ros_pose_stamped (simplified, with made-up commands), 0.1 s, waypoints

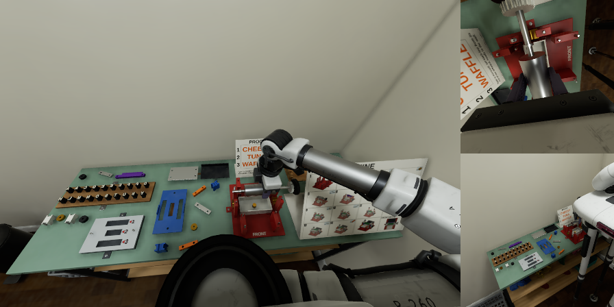R 526 -150 159, 1 -1 -100, -100 -1 -1, 43. Base. Camera 249 -6 656, 68 -5 -73, -8 -100 0
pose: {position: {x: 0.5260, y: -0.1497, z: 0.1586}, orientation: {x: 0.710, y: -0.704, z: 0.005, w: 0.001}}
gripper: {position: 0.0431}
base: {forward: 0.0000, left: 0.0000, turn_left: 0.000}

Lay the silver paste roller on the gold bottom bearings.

pose: {position: {x: 0.5244, y: -0.1479, z: 0.0979}, orientation: {x: 0.703, y: -0.711, z: 0.002, w: -0.001}}
gripper: {position: 0.0338}
base: {forward: -0.0002, left: 0.0000, turn_left: 0.000}
